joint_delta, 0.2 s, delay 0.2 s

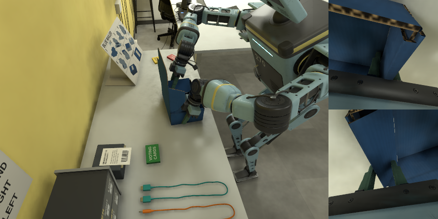R joints 123 34 -103 105 -108 64 -101, 563 -109 868, 36 15 -92, 0 99 16, 36. L joints 121 30 -107 102 -112 68 -102, 556 120 818, 33 -2 -94, 1 100 -1, 14. Torso joints 375. Base. Camera 748 733 1527, -11 -70 -70, -98 18 -3

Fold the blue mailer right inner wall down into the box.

R494462471474476538504479 L490496492496477490511499 B500500500
